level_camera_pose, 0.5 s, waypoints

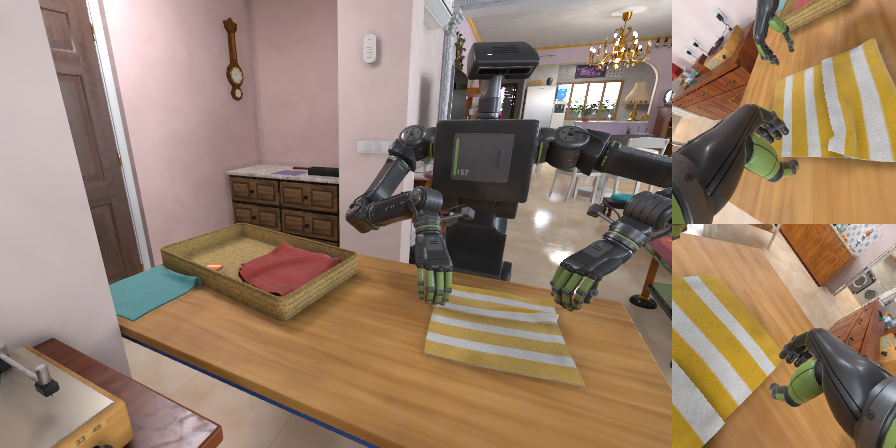R 230 394 688, 0 100 1, 0 1 -100, 43, tips 15 18 124, 21 75 125, 4 76 125, -13 76 121, -28 77 110. L 508 378 631, 1 100 1, 100 -1 10, 42, tips 15 -18 125, 21 -75 125, 4 -75 125, -12 -76 122, -28 -77 109. Base. Camera 1295, 0 31 95, 100 1 0
R558599422500600501500501400043t500500500i500500500m500500500r500500500l500500500 L627595408501600501600499510042t500500500i500500500m500500500r500500500l500500500 B500500500

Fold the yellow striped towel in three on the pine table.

R556605411499600500499500400043m500501500 L616604393501600501578498563043i500499501
